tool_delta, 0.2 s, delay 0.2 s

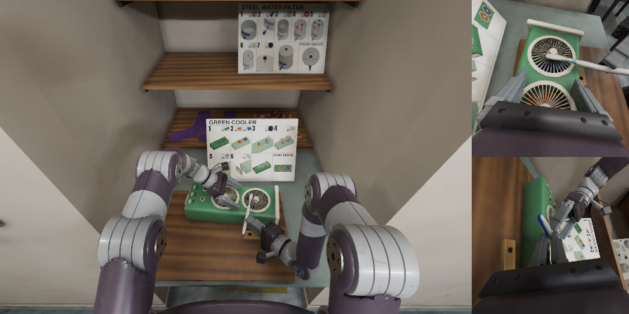R 51 693 390, -66 22 72, -4 -97 26, 10. L 3 705 511, 75 66 -8, -11 0 -99, 90. Base. Camera 816, 0 69 72, 100 0 0

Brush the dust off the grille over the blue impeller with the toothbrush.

R469506515501500501490 L497499503501499501500 B500500500
